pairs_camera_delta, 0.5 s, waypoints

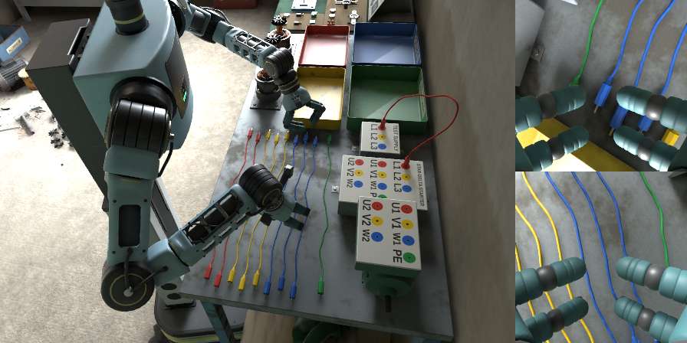R 68 109 974, 28 37 89, 86 32 -40, 20, tips 19 -18 109, 19 18 109, -19 18 109, -19 -18 109. L 159 -133 1200, 45 80 39, -89 42 16, 21, tips 19 18 109, 19 -18 109, -19 -18 109, -19 18 109. Base. Camera 894, -9 -66 -75

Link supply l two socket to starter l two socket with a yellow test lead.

R: position x=-71 y=+127 z=-19 rotation rx=-21.5 ry=-17.9 rz=-7.4 grip=+1 thumb thumb_x=+0 thumb_y=-1 thumb_z=+0 index index_x=+0 index_y=+0 index_z=+0 middle middle_x=+0 middle_y=+1 middle_z=+0 ring ring_x=+0 ring_y=+0 ring_z=+0 | L: position x=-70 y=+27 z=+42 rotation rx=+26.1 ry=-2.7 rz=+25.3 grip=-1 thumb thumb_x=+0 thumb_y=+1 thumb_z=+0 index index_x=+0 index_y=+0 index_z=+0 middle middle_x=+0 middle_y=-1 middle_z=+0 ring ring_x=+0 ring_y=+0 ring_z=+0 | base forward=+0 left=+0 turn_left=+0.0
